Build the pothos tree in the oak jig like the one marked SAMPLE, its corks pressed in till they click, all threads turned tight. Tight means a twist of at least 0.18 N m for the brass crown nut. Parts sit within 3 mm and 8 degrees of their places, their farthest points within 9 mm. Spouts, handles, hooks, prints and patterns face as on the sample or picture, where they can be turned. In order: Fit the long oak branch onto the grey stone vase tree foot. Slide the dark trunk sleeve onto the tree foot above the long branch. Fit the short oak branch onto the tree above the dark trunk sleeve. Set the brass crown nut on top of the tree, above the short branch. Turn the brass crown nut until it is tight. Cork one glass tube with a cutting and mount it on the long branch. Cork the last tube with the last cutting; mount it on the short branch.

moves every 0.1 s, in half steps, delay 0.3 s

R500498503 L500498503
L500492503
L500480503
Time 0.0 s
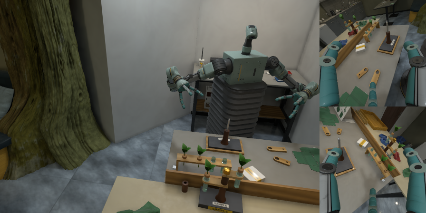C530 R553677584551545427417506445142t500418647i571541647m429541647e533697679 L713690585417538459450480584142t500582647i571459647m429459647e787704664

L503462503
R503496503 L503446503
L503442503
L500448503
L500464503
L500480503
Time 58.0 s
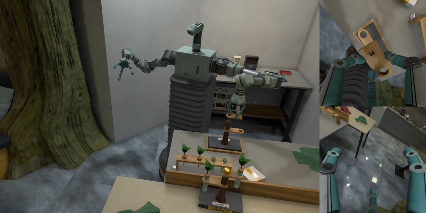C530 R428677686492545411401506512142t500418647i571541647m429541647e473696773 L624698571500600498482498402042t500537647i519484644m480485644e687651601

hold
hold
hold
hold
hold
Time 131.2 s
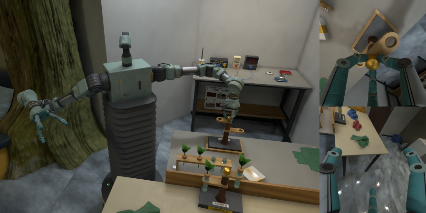C530 R363677494565545439430506429142t500418647i571541647m429541647e323697582 L616706574500600500415500552027t500521646i519489647m481489646e591648639

Lt500501500i501500500m499500500
Lt500502500i502499500m499499500
Lt500503500i502499500m498499500
Lt500504500i503498500m497498500
Lt500505500i505497500m496497500
Li504498500
Lm498499500
hold
Lt500502500i502499499m498499500
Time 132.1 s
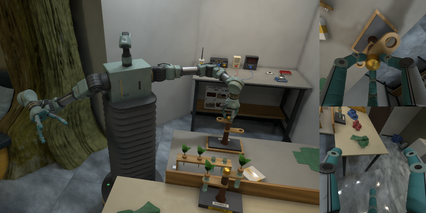C530 R363677494565545439430506429142t500418647i571541647m429541647e323697582 L616706574500600501415500552036t500526646i522487647m478487646e591649639

L499496501500488500500t500511500i509494499m490495500
L499496501500472500500t500519500i516490500m484491500
L499494501500444500500
L499496501500418500500
L499496501500394500500
L499498501499378499500
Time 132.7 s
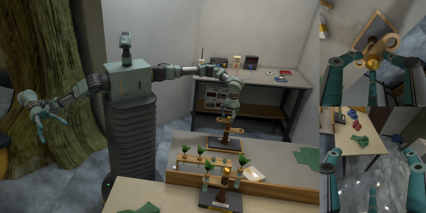C530 R363677494565545439430506429142t500418647i571541647m429541647e323697582 L616706574500600501412500547059t500538647i532481646m468482647e591649639

L500498503499368499500m499499500
L500496503499364499500
L499496504500364500500
L497498503500364500500
L499498501500364500500e501502499
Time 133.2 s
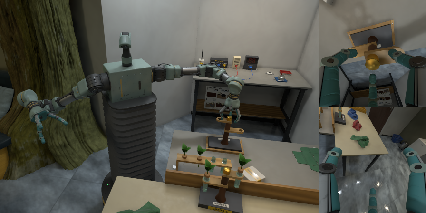C530 R363677494565545439430506429142t500418647i571541647m429541647e323697582 L616706574500600500402500479079t500548646i541476647m459477646e591650639

L499498501500364500500
L499498501500364500500
L499498501501362499500
L499498501500362497500
L499496501500362497500
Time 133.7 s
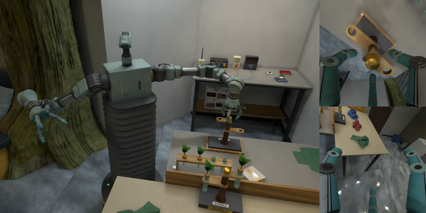C530 R363677494565545439430506429142t500418647i571541647m429541647e323697583 L616706574500600500461500408080t500548646i541476647m459476646e591650639

L499496501499364499500
L499496501500364500500
L499498501500370500500
L499498501500380500500
L499504501500402500500
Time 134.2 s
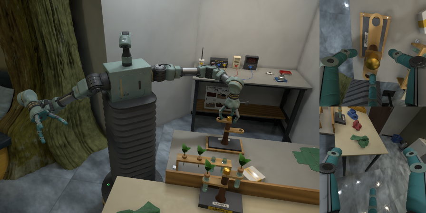C530 R363677494565545439430506429142t500418647i571541647m429541647e323697583 L616706574500600500545500411080t500548646i541476647m459476646e591652639

L499512501500424500500
L499520501500442500500
L499524501499450499500e501502501
L500520503499448499500
L499510504500444500500
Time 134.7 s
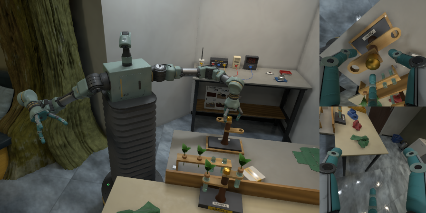C530 R363677494565545439430506429142t500418647i571541647m429541647e323697583 L616706574500600500596500474080t500548646i541476647m459476646e591653639

L500502503500442500500
L497498503500444500500
L499498501500456500500
L499498501500468500500
L499496501500482500500
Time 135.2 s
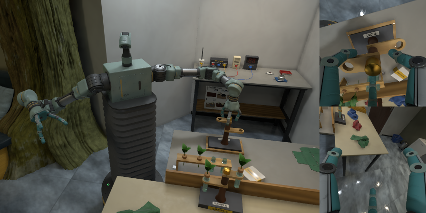C530 R363677494565545439430506429142t500418647i571541647m429541647e323697582 L616710574500600500599500516080t500548646i541476647m459476646e591654639

hold
L497494500500510500500
L497492500500526500500t500497500m502501500
L497480500500532500500t500489500m509506500
L499468501500530500500t500488500m510506500
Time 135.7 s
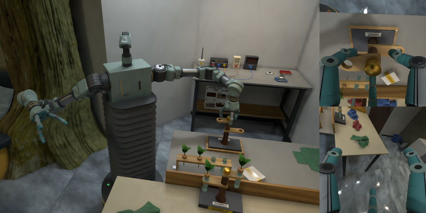C530 R363677494565545439430506429142t500418647i571541647m429541647e323697582 L616710574500600500593500538080t500548646i543477647m459476646e591654639

L499466501500536500500t500488500m510506500
L500478503500550500500t500489500m510506500
L500490503500570500500t500496499i491505499m506503499
L500496503500584500500t500499500i499501500m501500500
L499496501500590500500t500498500i493505500m502501500
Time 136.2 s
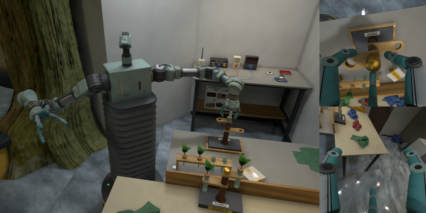C530 R363677494565545439430506429142t500418647i571541647m429541647e323697582 L616707574500600500597500523068t500538647i542476647m466481646e591653639

L499498501500592500500i490506500
L499498501500590500500
L499498501500582500500
L497496503500560500500t500490497i490506496m513507495
Lt500500501i498501500m501500500
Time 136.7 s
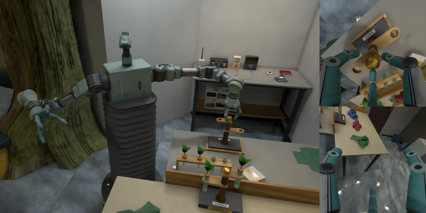C530 R363677494565545439430506429142t500418647i571541647m429541647e323697582 L616705574500600501594500466052t500530646i535480647m473484646e591652639

Lt500496499i494503499m505503499
L500498503t500504502i501499502m495498503
Lt500502500i498501501
Li498501501m497498501
L499498501t500501500i496502500
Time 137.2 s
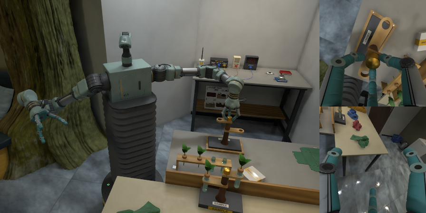C530 R363677494565545439430506429142t500418647i571541647m429541647e323697582 L616705574500600501574500432037t500526646i525486646m479487645e591652639

Li496503500
Li496503500
Li496502500
Lt500497499i497502498m503502499
Lt500488496i486508493m515509494
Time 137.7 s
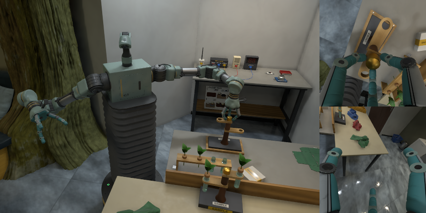C530 R363677494565545439430506429142t500418647i571541647m429541647e323697582 L616706574500600501574500433038t500528646i521488646m476486646e591652639

Lt500480492i476514485m525515487
Lt500479490i472516482m526515484
Lt500485494i478513487m518511490
Lt500487494i480512488m516510491
Lt500485493i477513486m519511489
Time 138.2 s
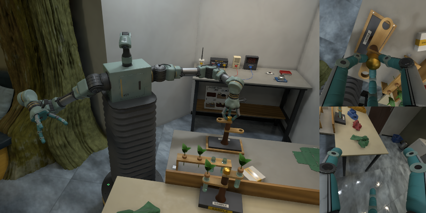C530 R363677494565545439430506429142t500418647i571541647m429541647e323697582 L616706574500600501574500433028t500523645i518490646m481489645e591652639

Lt500483492i475515484m522512487
Lt500482491i473516482m523513486
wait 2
L497496500500532500500
L497496500499566501500
L497496500499602501500
L497496500499622501500
L497496500500632500500
L497496500500636500500
L497496500500632500500
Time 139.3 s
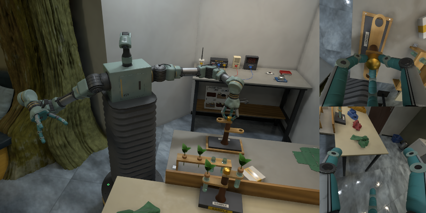C530 R363677494565545439430506429142t500418647i571541647m429541647e323697582 L616706574500600500546500411027t500522645i518490646m481489645e591651639

L497496500500624500500
L496496501500612500500
L496496501500598500500
L496496501501586501500
L496496501501576501500i475517482m524511485
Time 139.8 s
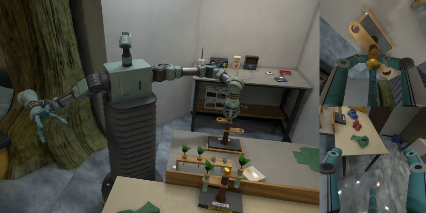C530 R363677494565545439430506429142t500418647i571541647m429541647e323697582 L617706574500600500459500409027t500522645i517489646m481489645e591651639

L496496501501564501500
L494496503500554500500
L494496503500546500500
L494496503500540500500m526510485
L494496503500534500500
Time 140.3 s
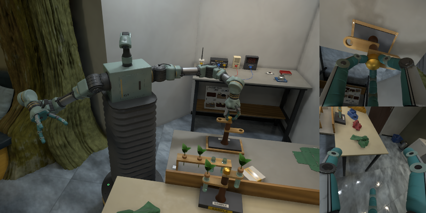C530 R363677494565545439430506429142t500418647i571541647m429541647e323697582 L617706574500600501417500445027t500522645i517489645m480490645e591650639

L494496503500528500500
Li477519482
hold
hold
hold
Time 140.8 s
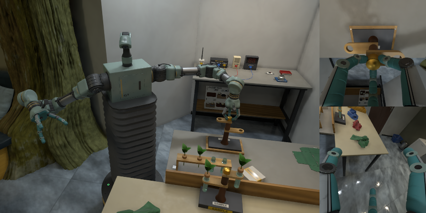C530 R363677494565545439430506429142t500418647i571541647m429541647e323697583 L617706574501600500406501467027t500522645i516488645m480490645e591650639

Lm527509485
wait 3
Li477520482m527508485
hold
hold
Lt500491496i488511493m514505494
Lt500499500i499500500m500501500
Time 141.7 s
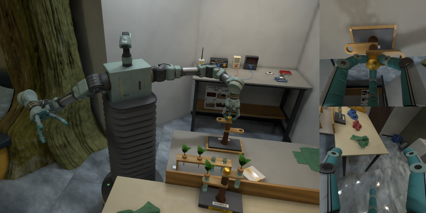C530 R363677494565545439430506429142t500418647i571541647m429541647e323697583 L617706574501600500405501469027t500522645i517489645m480490645e591650639

Lt500502500i501499500m499499500
Lt500503500i502499500m498499500
Lt500504500i503500500m497498500
Lt500507500i508497499m494497500
Lt500506501i510497500m494496501
Lt500505501i508497500
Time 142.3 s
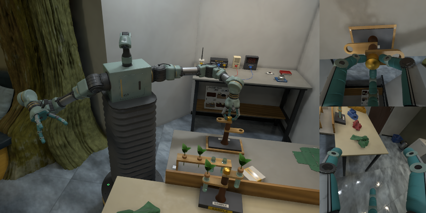C530 R363677494565545439430506429142t500418647i571541647m429541647e323697583 L616706574501600500405501469033t500525645i520486646m478488645e591650639

Li504499501
Lt500502501m498498501
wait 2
L499486501
L499472501t500503500i502499500m498499500
L499450501
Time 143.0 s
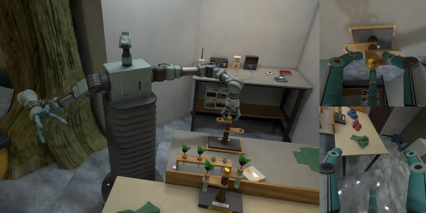C530 R363677494565545439430506429142t500418647i571541647m429541647e323697582 L616706574500600500405500469050t500533646i529483647m471484647e591650639

L493436499500502500500m498499500
L475440483
L449456466500504500500e501478476
L424480446500508500500
L404496435500514500500
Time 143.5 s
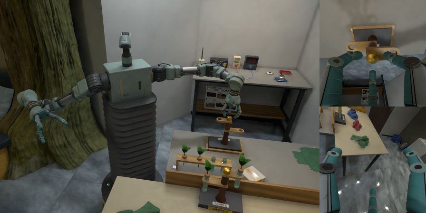C530 R363677494565545439430506429142t500418647i571541647m429541647e323697582 L616698574500600500405500470055t500536647i531482647m469482647e591648639

L392508427500518500500
L388516425499522501500
L388520422500524503500
L390524424500524503500
L390526424500524500500
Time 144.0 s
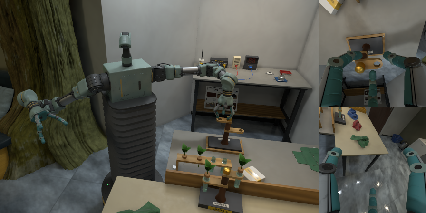C530 R363677494565545439430506429142t500418647i571541647m429541647e323697582 L599696562501600500403501477055t500536647i531482647m469482647e591645632

L391528425499524501500
L390528427499524501500
L391530425499524501500
L391530425499524501500
L391532425499524501500
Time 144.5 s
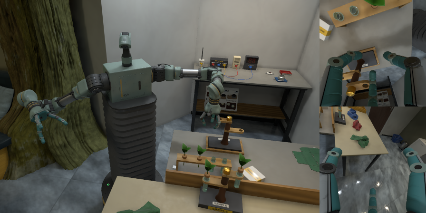C530 R363677494565545439430506429142t500418647i571541647m429541647e323697582 L577701546500600500400500494055t500536647i531482647m469482647e591647616

L391532425499524501500
L394532428500522500500
L404528435500516500500
L418524444500510500500
L438518458
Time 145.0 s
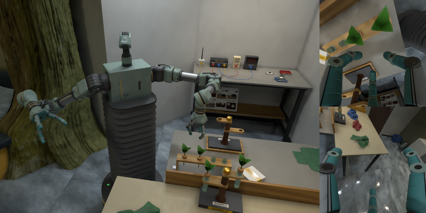C530 R363677494565545439430506429142t500418647i571541647m429541647e323697582 L555708530500600500401500511055t500536647i531482647m469482647e586650596

L456514470
L476506484
hold
hold
hold
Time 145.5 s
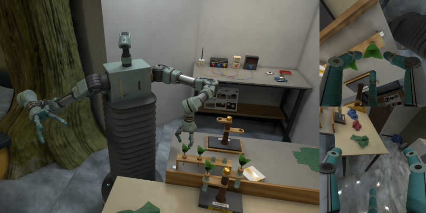C530 R362677494565545439430506429142t500418647i571541647m429541647e323697583 L540713520500600501401500517055t500536647i531482647m469482647e579653579

hold
hold
L501500504
L504500504
hold
L503498503
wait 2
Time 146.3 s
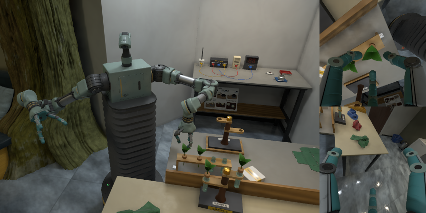C530 R362677494565545439430506429142t500418647i571541647m429541647e323697583 L539713519500600501401500517055t500536647i531482647m469482647e578654578

L500508503
L500524500
L500550500e497540500
L501570501
L501588501497502500500
L500594503
L500584503
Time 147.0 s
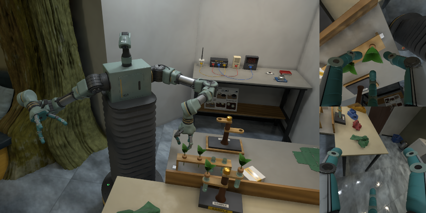C530 R362677494565545439430506429142t500418647i571541647m429541647e323697583 L539716519500600501401500517055t500536647i531482647m469482647e578656578

L500568503t500496500i496502500m504502500
L503548503t500495500m505503500
L501534504t500495500i495503500
L500520503t500495500i495503500m505503500
L500508503t500495500i495503500m505503500
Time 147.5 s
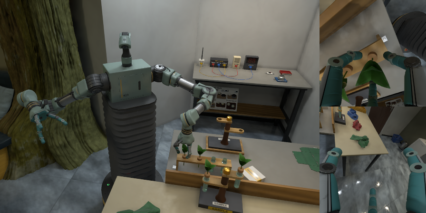C530 R363677494565545439430506429142t500418647i571541647m429541647e323697583 L539734519500600500402500518054t500535647i530483647m470482647e576667578

Lt500495500i495503500m505503500
Lt500495500i495503500m505503500
Lt500495500i495503500m505503500
Lt500495500i495503500m505503500
Lt500495500i495503500m505503500
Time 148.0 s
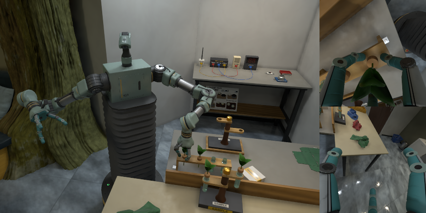C530 R362677494565545439430506429142t500418647i571541647m429541647e323697583 L539738519500600500402500518039t500528646i524486647m476486647e576670579

Lt500495500i495503500m505503500
Lt500495500i499500500m501500500
Lt500497498i495503497m505503497
Lt500493496i489506494m511506494
Lt500489494i483510490m517510490
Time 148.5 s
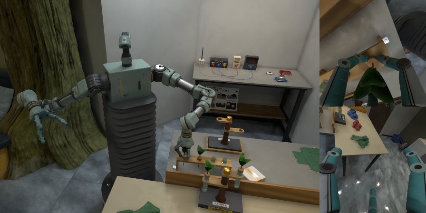C530 R362677494565545439430506429142t500418647i571541647m429541647e323697582 L539738519500600500402500518024t500520647i517490648m482490647e576670579

Lt500488495i483510491
hold
Li484508492m516509492
Lt500489495
L500490503
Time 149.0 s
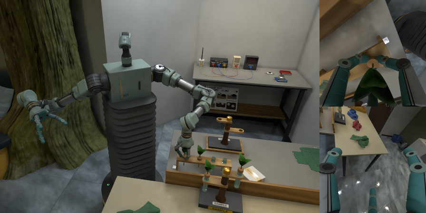C530 R362677494565545439430506429142t500418647i571541647m429541647e323697582 L539739519500600500402500518021t500519646i516491646m484491646e576670579

L501478501
L501458501
L503436503
L500416503500498500500
L500402503
L504394501500492500500e506444497
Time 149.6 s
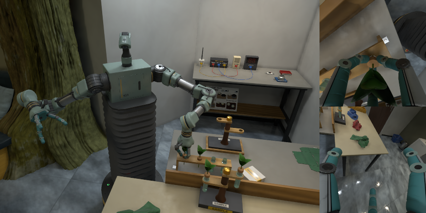C530 R362677494565545439430506429142t500418647i571541647m429541647e323697583 L539737518500600499402500518019t500518646i515492646m484491646e576668579

L510390501500482500500e506444500
L521394499500470500500
L530408499500460500500
L538426499500454500500
L545440497500452500500
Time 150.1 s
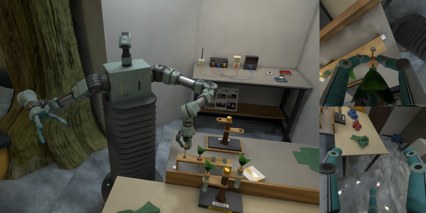C530 R362677494565545439430506429142t500418647i571541647m429541647e323697583 L540717518500600499401500514019t500518646i515492646m485492646e578658578

L551452494500452500500
L558460493500452500500t500489495m513508493
L561470493500452500500
L564478493500452500500
L566484493500452500500
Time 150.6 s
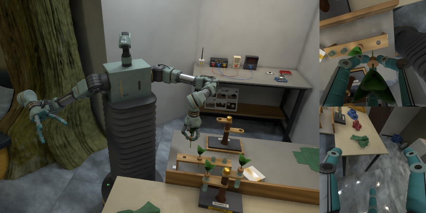C530 R362677494565545439430506429142t500418647i571541647m429541647e323697583 L547702517500600499401500484019t500518646i515492646m485492646e579649580

L568490491499452499500
L569494493499450499500i486508493
L568498491499450499500
L566502493500452500500
L566506493500452500500
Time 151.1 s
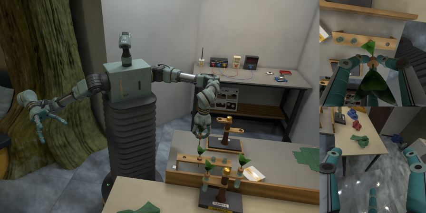C530 R362677494565545439430506429142t500418647i571541647m429541647e323697583 L560698515500600500413500452019t500518646i514492646m485492646e580647583

L566508493500452500500
L566512493499452499500
L566514493499452499500
L565518491499452499500
L565520491500452500500e491520480
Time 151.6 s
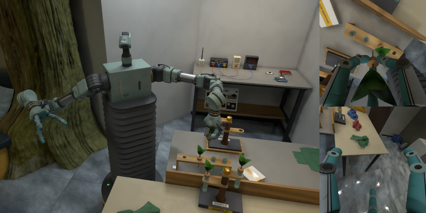C530 R362677494565545439430506429142t500418647i571541647m429541647e323697583 L574699513500600500434500425019t500518646i515492646m485492646e581648583

L565526491500452500500
L566536493500454500500
L566548493500460497500
L558552493500470497500
L540550497499482499500
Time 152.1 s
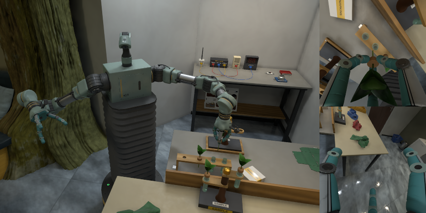C530 R363677494565545439430506429142t500418647i571541647m429541647e323697583 L587703511500600500463500407019t500518646i515492646m485492646e580651581

L521536499
hold
hold
hold
Lt500488494i486509492
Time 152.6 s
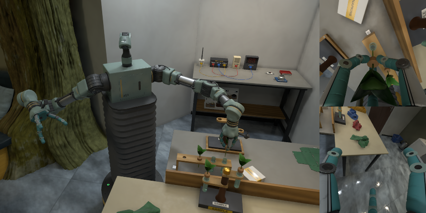C530 R363677494565545439430506429142t500418647i571541647m429541647e323697582 L597713509501600500483500401019t500518646i515492646m485492646e577656577

hold
L500500503
L500506503501500501500t500493497i491506495m508505496
L499516504503498503500
L497530503504498507500
